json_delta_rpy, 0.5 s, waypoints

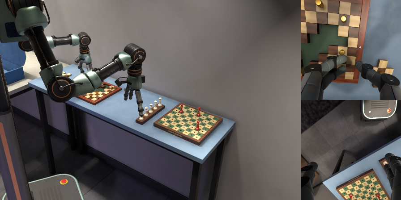R 435 -371 235, 0 0 -100, 0 100 0, 126, tips 0 -75 146, 12 74 147, -12 74 147. L 392 328 81, -3 1 -100, -53 85 3, 15, tips 0 17 145, 12 -16 146, -12 -16 146. Base. Camera -7 -1444 919, 38 78 -49, 91 -42 3

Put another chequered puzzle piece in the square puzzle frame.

{"right": {"position": {"x": 0.1, "y": 0.8, "z": 0.3}, "rotation": {"roll": -0.1, "pitch": 0.0, "yaw": 0.0}}, "left": {"position": {"x": -3.3, "y": 77.0, "z": 4.5}, "rotation": {"roll": -0.4, "pitch": -1.1, "yaw": -56.5}, "thumb": {"thumb_x": 0.0, "thumb_y": 0.1, "thumb_z": 0.0}, "index": {"index_x": 0.0, "index_y": 0.3, "index_z": 0.1}, "middle": {"middle_x": 0.0, "middle_y": 0.2, "middle_z": -0.1}}, "base": {"forward": 0.0, "left": -0.1, "turn_left": 0.0}}
